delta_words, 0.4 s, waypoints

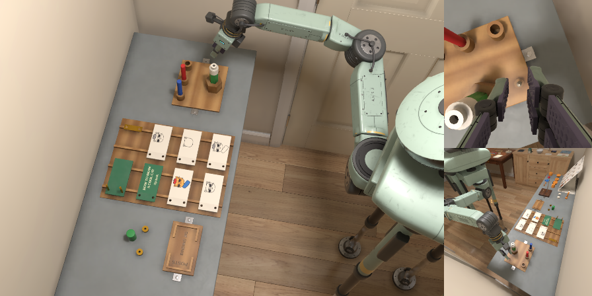R 8 1453 1065, -29 94 16, 51 1 86, 20. Base. Camera 1579, 1 90 44, 100 -2 0

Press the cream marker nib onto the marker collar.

R down 51 away 1 tipaway 3 ccw 5 tipleft 4 B500500500
